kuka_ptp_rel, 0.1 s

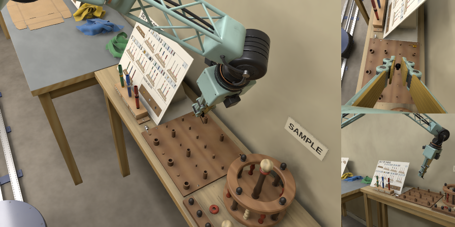R joints 30 54 67 25 74 53, 885 -332 184, 2 46 -89, 100 -5 -1, 17. Torso joints 144. Camera 453 -895 869, 35 61 -71, 87 -49 0

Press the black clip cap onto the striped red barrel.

PTP_REL {A1 0.24, A2 0.31, A3 1.22, A4 3.22, A5 3.45, A6 -2.14}
GRIP(0.0)
